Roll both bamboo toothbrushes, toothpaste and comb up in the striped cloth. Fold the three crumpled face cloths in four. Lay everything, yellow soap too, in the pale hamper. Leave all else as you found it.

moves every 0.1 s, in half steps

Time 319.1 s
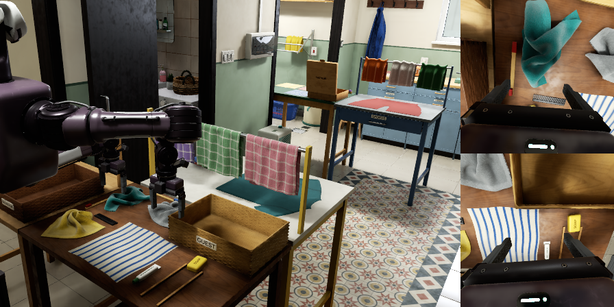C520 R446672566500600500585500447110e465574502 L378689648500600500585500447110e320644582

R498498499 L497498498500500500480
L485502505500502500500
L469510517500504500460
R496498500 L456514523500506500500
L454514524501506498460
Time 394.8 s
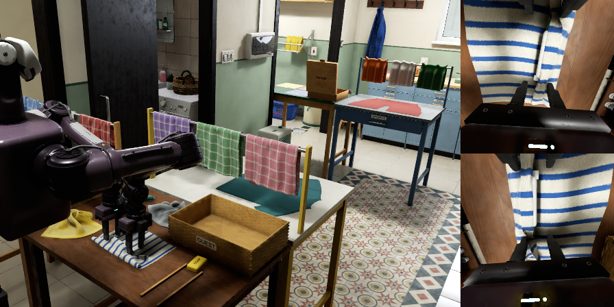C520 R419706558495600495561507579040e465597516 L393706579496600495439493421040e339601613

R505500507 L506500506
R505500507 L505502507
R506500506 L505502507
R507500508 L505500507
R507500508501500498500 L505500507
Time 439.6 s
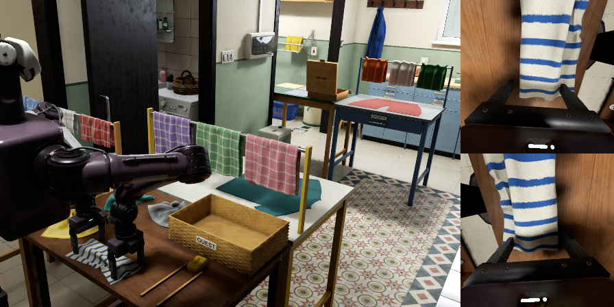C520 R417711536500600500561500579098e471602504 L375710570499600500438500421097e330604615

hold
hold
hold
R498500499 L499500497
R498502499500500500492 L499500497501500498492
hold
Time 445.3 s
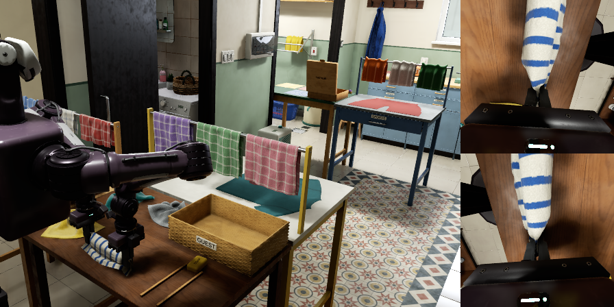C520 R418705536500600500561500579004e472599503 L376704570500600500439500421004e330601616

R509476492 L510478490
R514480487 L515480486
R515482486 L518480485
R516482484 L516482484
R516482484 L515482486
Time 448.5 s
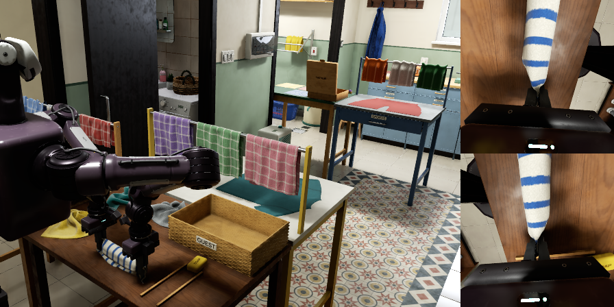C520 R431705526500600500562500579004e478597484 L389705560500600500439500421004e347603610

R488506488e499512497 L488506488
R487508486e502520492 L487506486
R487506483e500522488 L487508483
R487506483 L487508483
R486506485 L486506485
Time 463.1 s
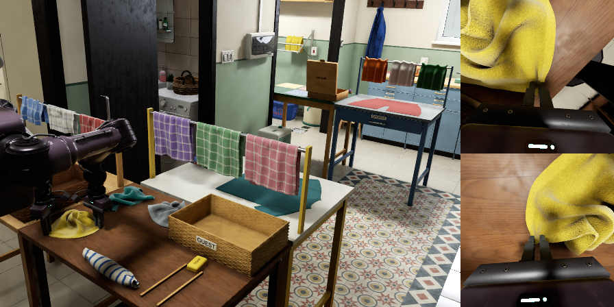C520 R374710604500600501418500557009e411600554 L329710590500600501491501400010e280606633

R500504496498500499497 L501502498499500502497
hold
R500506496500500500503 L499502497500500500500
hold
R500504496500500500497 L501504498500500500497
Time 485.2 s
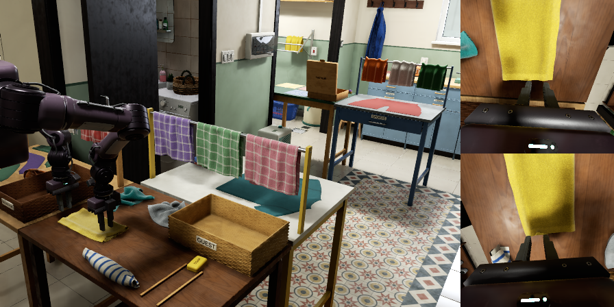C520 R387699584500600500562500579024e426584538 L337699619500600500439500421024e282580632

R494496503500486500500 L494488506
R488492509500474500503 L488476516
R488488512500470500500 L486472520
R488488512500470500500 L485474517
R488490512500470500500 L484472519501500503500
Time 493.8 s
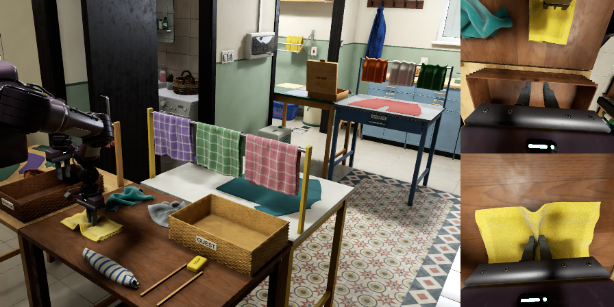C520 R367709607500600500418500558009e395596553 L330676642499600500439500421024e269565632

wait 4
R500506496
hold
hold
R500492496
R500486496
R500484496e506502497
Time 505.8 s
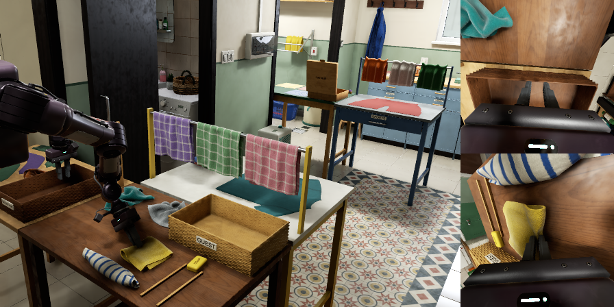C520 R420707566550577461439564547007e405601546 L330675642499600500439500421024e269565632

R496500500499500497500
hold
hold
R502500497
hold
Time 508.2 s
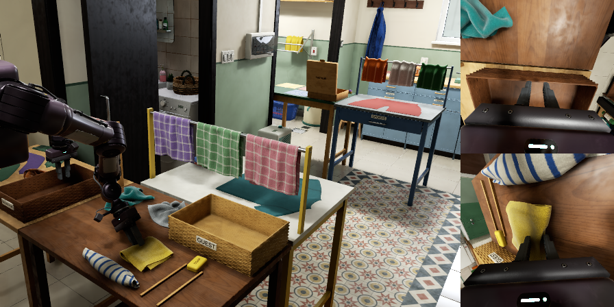C520 R421705565551577461440564547026e405599546 L330675642499600500439500421024e269565632

R483478509e486478520
R484478507e487482518
R487478506e488482516
R485480510501500503500e489480515
R478478522508500509500e508472509
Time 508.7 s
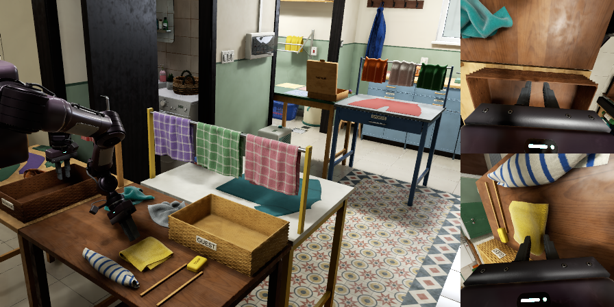C520 R417700569551577461439564547026e403593551 L330675642499600500439500421024e269565632

R469478533513500517503
R464478537517502522500
R464478537518502524500
R465478540516500523500
R463478539517500522500
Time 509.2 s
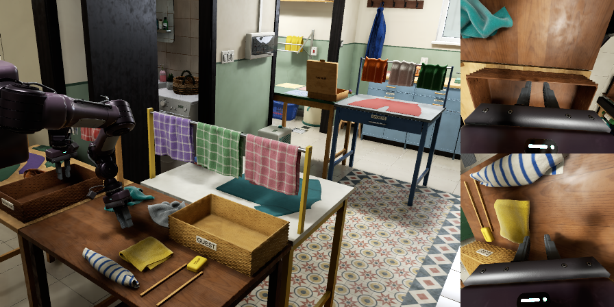C520 R407694580534590473429543555029e412584550 L330675642499600500439500421024e269565632

R463476539519500523500
R465478540516500523500
R467482541516500521500
R468486544515500518500
R468486544515500518500
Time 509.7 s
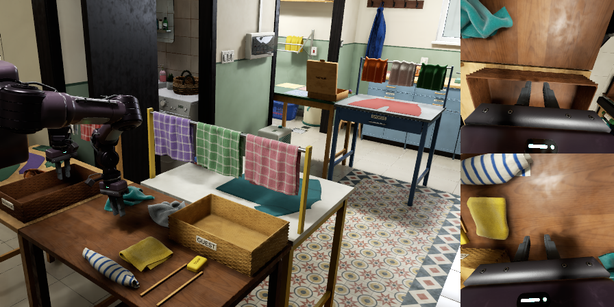C520 R398689590517598487423521560029e418580547 L330675642499600500439500421024e269565632

R468488544515500518500
R468488544515500518500
R471488538513500517500
R482492522507500511500
hold
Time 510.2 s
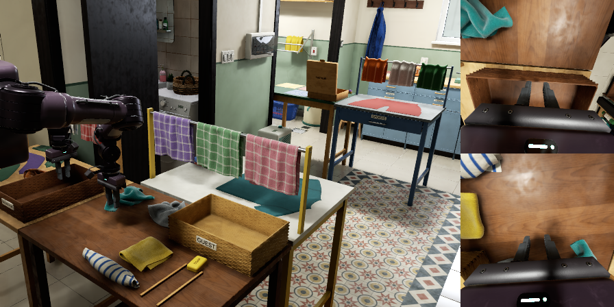C520 R390686603500600500421500562029e419580546 L330675642499600500439500421024e269565632

hold
hold
B503500500
B511502500
B521503499
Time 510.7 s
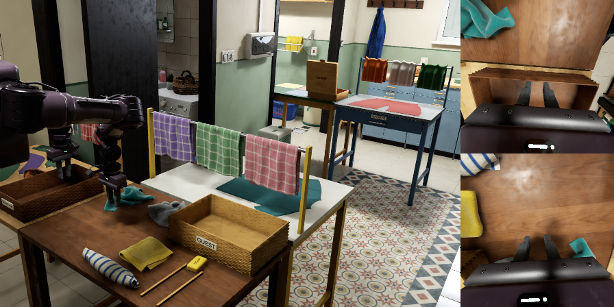C520 R391686605500600500421500561029e420580547 L331675644499600500439500421024e270565633

B530504499
B535505499
B534506499
B528505499
B518503500
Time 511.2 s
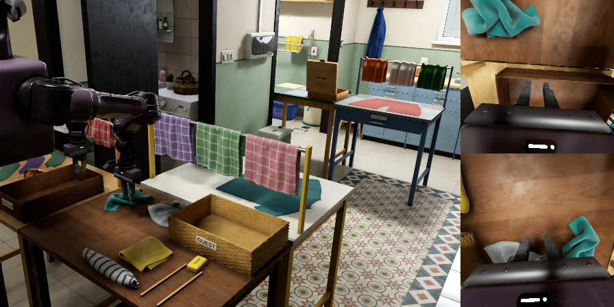C520 R401687622500600499421500562029e429580562 L341676661499600500438499421024e279565649

B507501500
hold
hold
hold
hold
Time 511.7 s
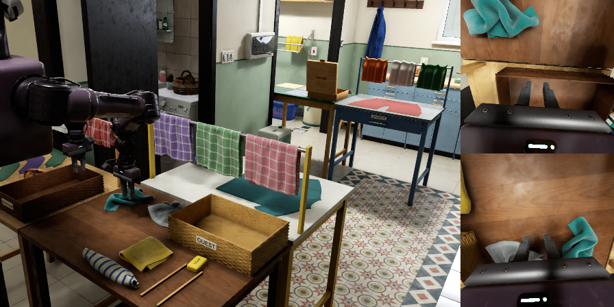C520 R400686620500600500421500562029e430580563 L340675660499600500438500421024e279565650

hold
hold
hold
hold
hold
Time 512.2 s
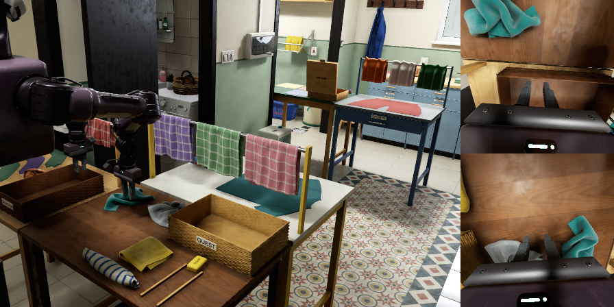C520 R400686621500600500421500562029e430580563 L341675660499600500438500421024e280565650

hold
R501498498 L501498498
Re499506502 Le502508501
Re504512500 Le498514499
Re504514500 L499496497e496518500
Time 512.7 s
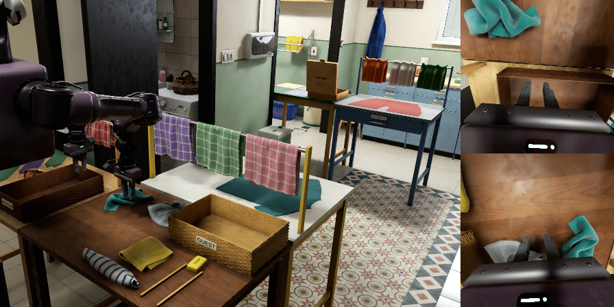C520 R401686621500600500421500562029e431581563 L341676661499600500438500421024e279567650

Re504514500 Le496520500
Re504516500 Le496522500
Re505520499 Le497524498
Re505518499 Le497524498
Re503518499 L500498496e497522498
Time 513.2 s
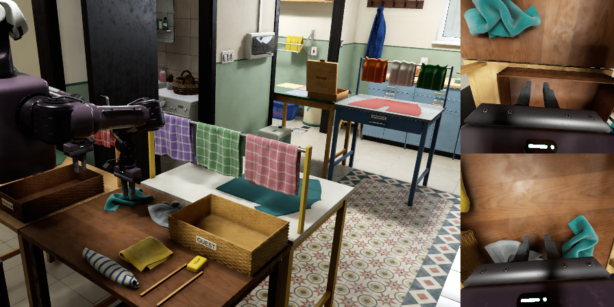C520 R400686621500600500421500562029e433585562 L341675661499600500438500421024e276573649

Re502516501 Le500520500
Re499512502 Le501516498
R499500497 L499500497
hold
hold
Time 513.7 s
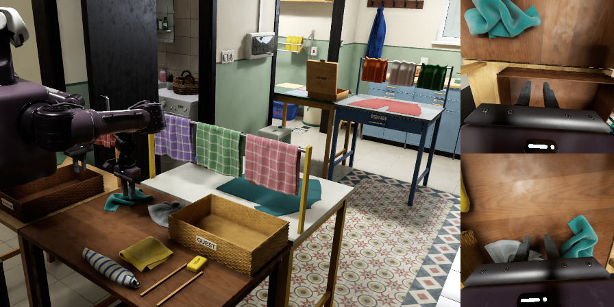C520 R400686621500600500421500562029e434587562 L341675661499600500438500421024e274576649

hold
hold
hold
R490502506500514500500 L496492495
R479502516500528500500 L492484493
R474502522500532500500 L490482494
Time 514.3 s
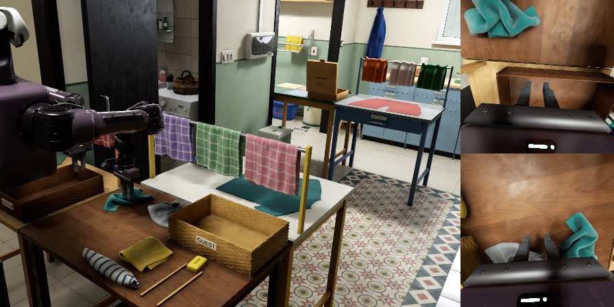C520 R398686623500600500428500570029e432589564 L340674660499600500438500421024e273575649

R474502522500532500500 L490482494
R475504520500532500500 L491482492
R477504519501530498500 L493482492
R477504519503530499500 L492484493
R476502521502532501497 L490484494
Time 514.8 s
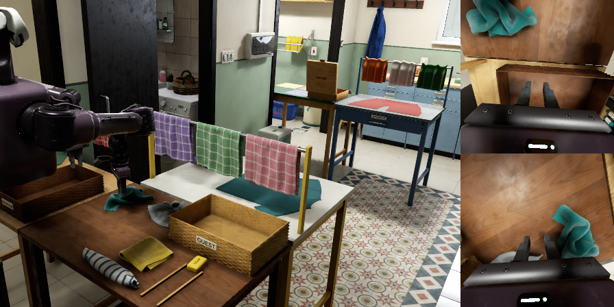C520 R391688630500600500452500588029e424593569 L337669659499600500438500421024e270574647

R476502521500532500500 L491482492
R475502520500532500500 L491482492
R475502520500532500500 L490482494
R476502521500530500500 L491482492
R476504521500530500500 L492484491
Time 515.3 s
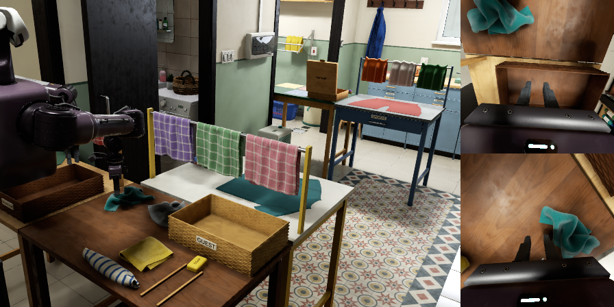C520 R384689637500600499482501598026e414596574 L334665658499600500438500421024e266573646

R475504520502532501500 L491484492
R475502520503532499500 L491482495
R478502517501530498500 L492482493
R486500508500518500500
L498496496
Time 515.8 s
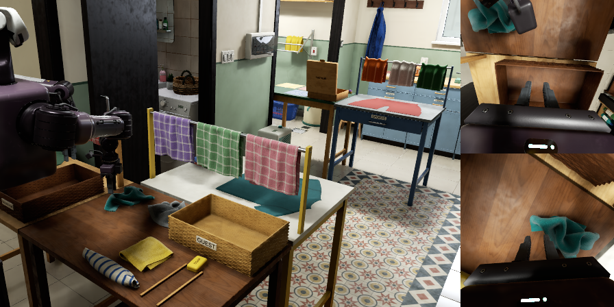C520 R378690642500600500508500600026e404598577 L332661657499600500438500421024e263573644

R502498497
hold
R502500497 L502500497
R500508496e494510503 L499510497501500498500e500510500
R499524495e494526503 L499524497e500526500
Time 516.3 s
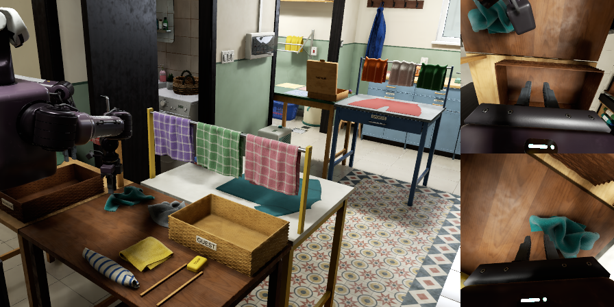C520 R378691642500600500508500600026e404599577 L332662657500600500438500421024e263574644

R500538496e492538502 L499538497e503538502
R501546498e487542502 L500546496e507540504
R501544498e489542503 L500542496e505538503
R500536496e495540501 L501536498500500500500e503540502
R499524495e499536502 L501526498e502538501
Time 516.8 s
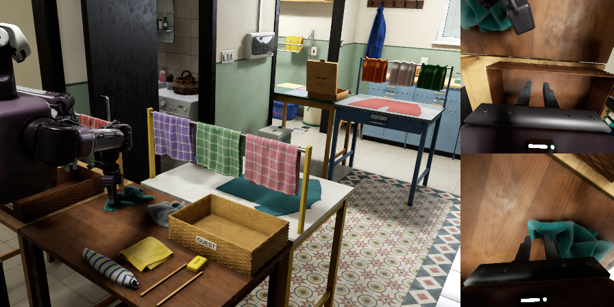C520 R378703642500600500508500600026e404610577 L332674657500600500438500421024e263585644

R500510496 Le502524501
hold
L500498496
hold
R500500496
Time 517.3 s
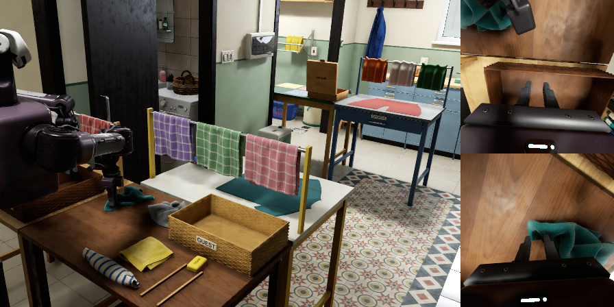C520 R378704642500600500508500600026e404612577 L332676657500600500438500421024e263588644

R500500496
R501506494
R501510494
R502512492
R502514492
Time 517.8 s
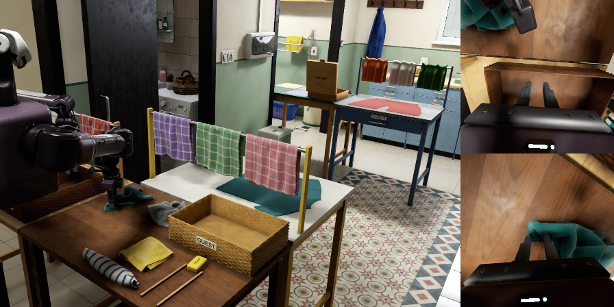C520 R379707642500600500508500600026e405613577 L332676657500600500438500421024e263588644

R501516494
R500514496
R500510496
hold
hold
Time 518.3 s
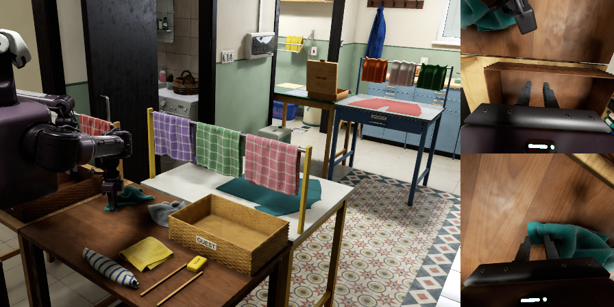C520 R378709642500600501508500600026e404615577 L332676657500600500438500421024e263588644

R501504494498500499497
R501504494500500500496
R501504494500500500509
hold
hold
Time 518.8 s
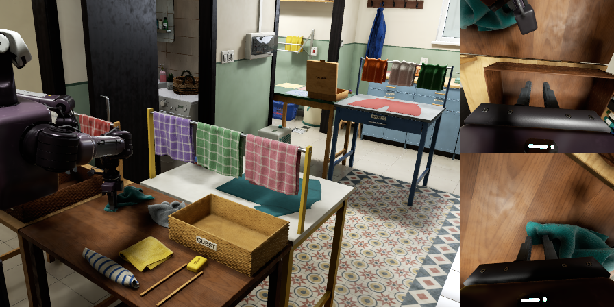C520 R378709642500600501508499600022e404615577 L332676657500600500438500421024e263588644

hold
hold
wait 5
R501502494498500499496
hold
R503504495
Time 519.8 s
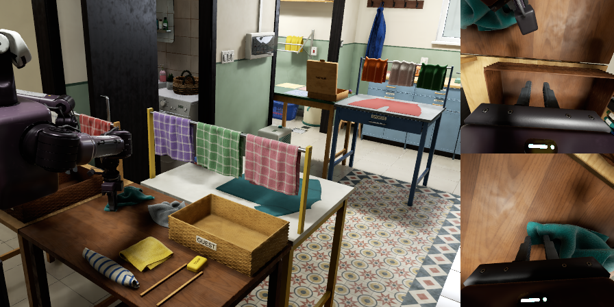C520 R378709642500600500508500600025e404615577 L332676657500600500438500421024e263588644

hold
R501504494
hold
R501504494500500500495
hold
R501504491497502501496
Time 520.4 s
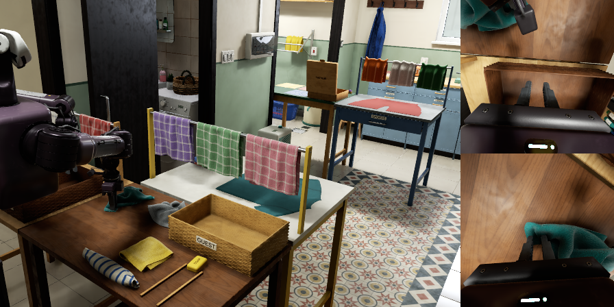C520 R379709642500600501508499600016e404615577 L332676657500600500438500421024e263588644

hold
R501504494498500499496
hold
R501504491500500500497
hold
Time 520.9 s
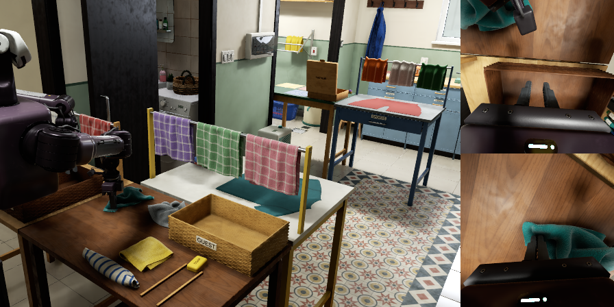C520 R379709642500600501508499600000e404615577 L332676657500600500438500421024e263588644

R501504494
hold
R501502494
hold
R501504494
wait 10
R501502494
hold
hold
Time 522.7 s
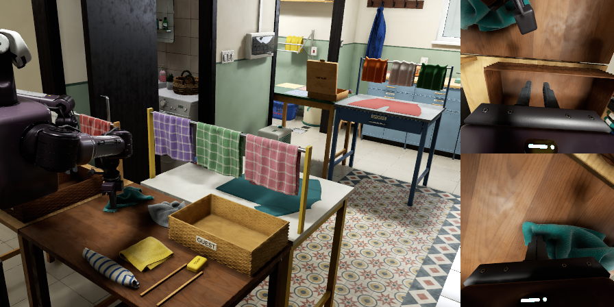C520 R379709642500600501508499600000e404615577 L332676657500600500438500421024e263588644

R501504494
hold
hold
hold
hold
hold
hold
hold
hold
R501502494
hold
R501504494
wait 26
R500496496500500500507
R501494494
R503498488503500499500
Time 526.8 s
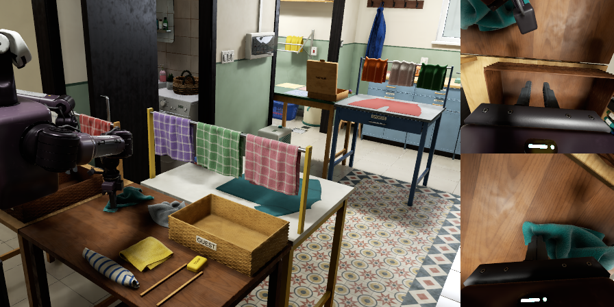C520 R379709642500600501508499600000e405615576 L332676657500600500438500421024e263588644

R501500482508500498500
R502500480512500500500
R502498480512500500500
R501500482512500500500
R500500484510500499500
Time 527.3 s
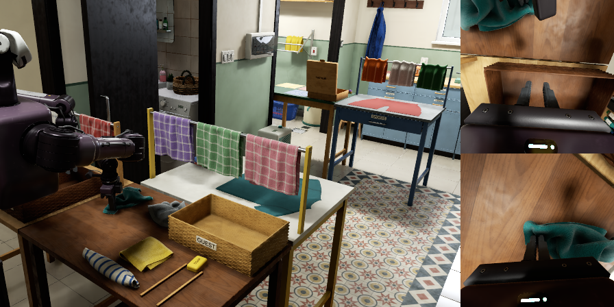C520 R379709638501599510508489599004e416616571 L332676657500600500438500421024e263588644

R500502488507500500500
R501506494
R499508497
R499506497
R500506496
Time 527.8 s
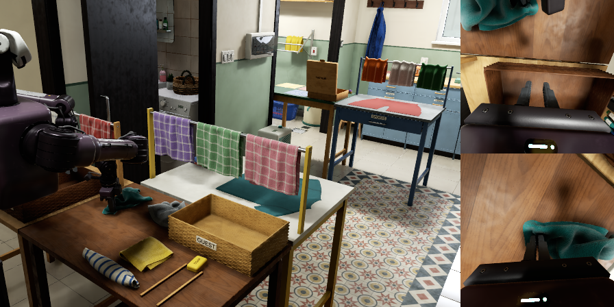C520 R379709637501599514508486599004e419617570 L332676657500600500438500421024e263588644

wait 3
R500504496
R500502496
hold
R501500498497500501506
R500500500
R500500504496500500512
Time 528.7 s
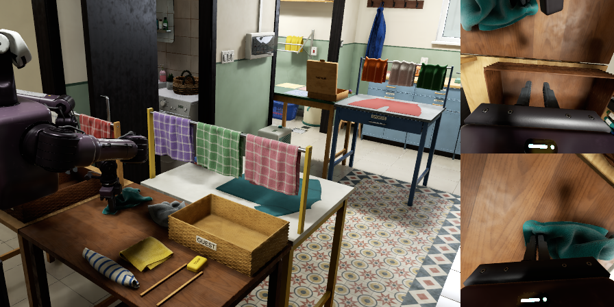C520 R379709637501599513508487599004e418616570 L332676657500600500438500421024e263588644

R501500505496500500500
R501498505497500501514
R501498505497500501500
R501500505497500501506
R502500504
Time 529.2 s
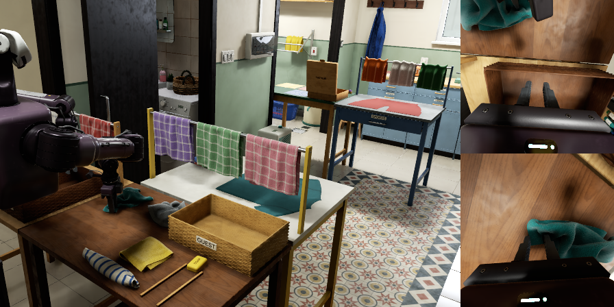C520 R379709639500600509508491599028e414616572 L332676657500600500438500421024e263588644

R501500503498500499500
hold
R500498500
hold
hold
hold
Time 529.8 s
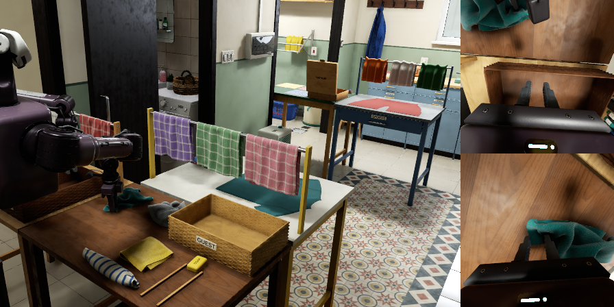C520 R379709640501600509508491599028e413616573 L332676657500600500438500421024e263588644

R500490496
R500480496499500502490
R501478494495500501500
R501480491490500501482
R499480490488500500500
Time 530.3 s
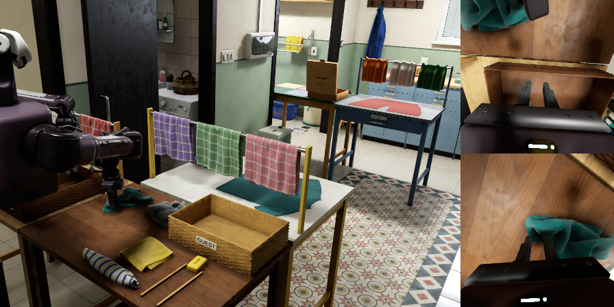C520 R379705639500600505508495600017e412614574 L332676657500600500438500421024e263588644

R500482488490500501500
R499488490495500501500
hold
hold
hold
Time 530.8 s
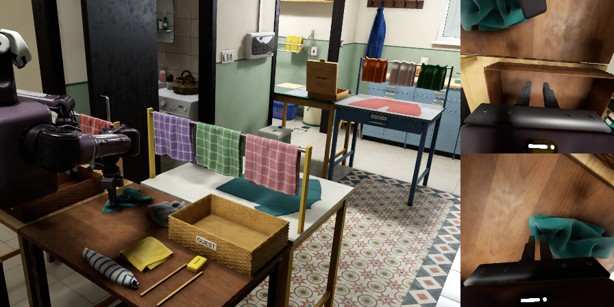C520 R379703638500600500508500600009e411612575 L332676657500600500438500421024e263588644

R499500497500514500504
R500500496500528500500
R500500496500534500500
R500500496500534500500
R501500494500532500500
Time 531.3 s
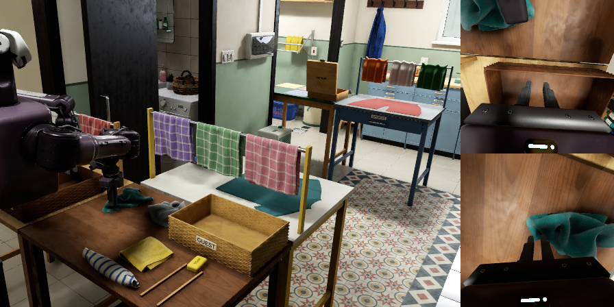C520 R379703638499600500531501595013e411614574 L332676657500600500438500421024e263588644

R501500494500532500500
R500500496500532500500
R500500496500532500500
R499500495500532500500
R500500496500532500503e494498503
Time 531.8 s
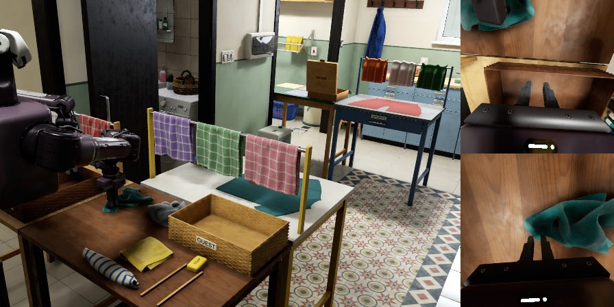C520 R379703637499600499559501581013e411616574 L332676657500600500438500421024e263588644

R500500496501532498500
R500500496501532498500e496496502
R500500493500534500500
R500498496500534500500
R500500496500532500500e495498501
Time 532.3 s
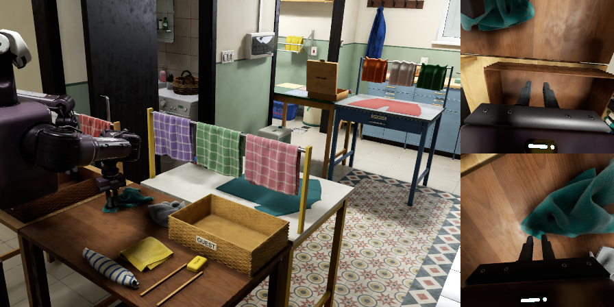C520 R379704637500600500580500560016e411616574 L332676657500600500438500421024e263588644

R500500496500532500500
R499500495500532500503e497494501
R499500495500532500500
R500498496500532500500
R500500496500532500504
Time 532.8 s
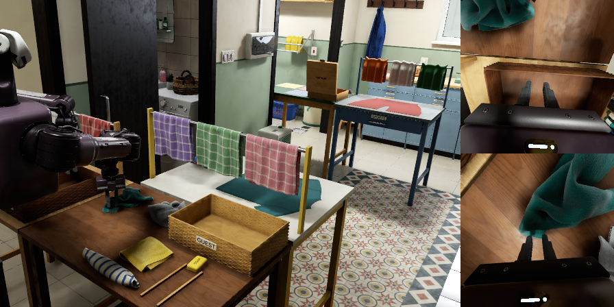C520 R379704637500600499594500533019e411616574 L332676657500600500438500421024e263588644

R501502494500532500500
R500500496502532501500e499498502
R500498496502532501500
R500500496500530500500e496492502
R499508495500518500500
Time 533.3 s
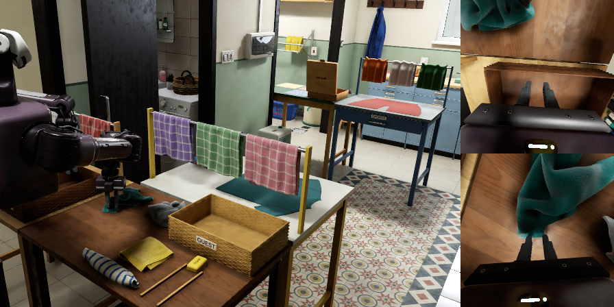C520 R379705636500600500600500499021e412616573 L332676657500600500438500421024e263588644

R499510497
R500514496500500500500
R500514496
hold
hold
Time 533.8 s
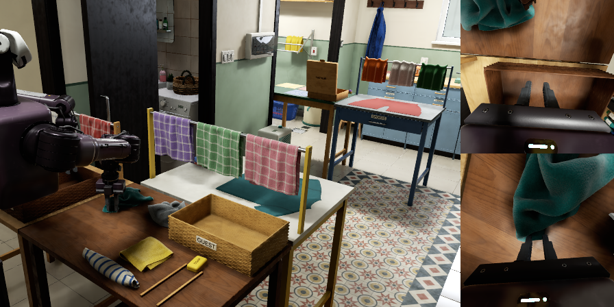C520 R379708636500600500600500497021e411617573 L332676657500600500438500421024e263588644

R502498497
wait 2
R501500498
R500504500
R500506500
R500504500
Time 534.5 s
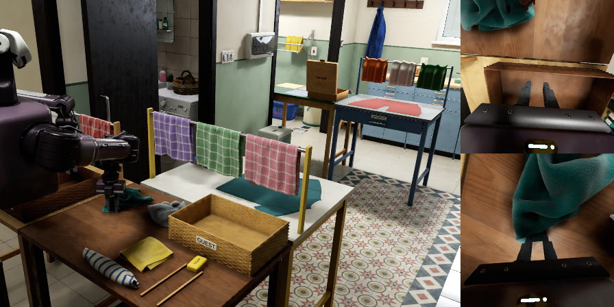C520 R379709637500600500600500497021e410618574 L332676657500600500438500421024e263588644

hold
hold
hold
R499500497
R499502497
R499504497
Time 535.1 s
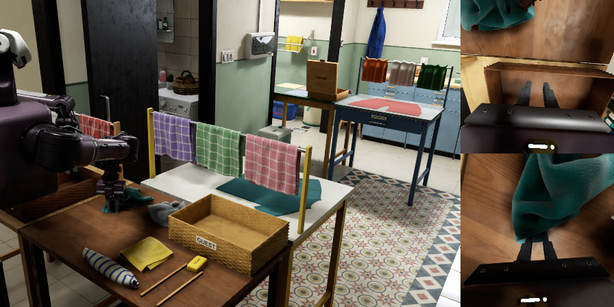C520 R379710637500600500600500497021e409618574 L332676657500600500438500421024e263588644

R499506497
R500506496
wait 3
R500504496500500500497
hold
hold
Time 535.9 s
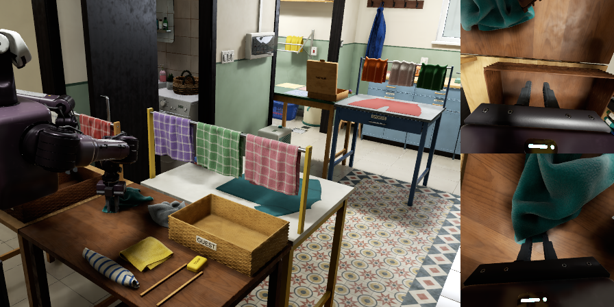C520 R379710637500600500600500497021e409618574 L332676657500600500438500421024e263588644

hold
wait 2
R500506496500500500496
hold
R502504497
hold
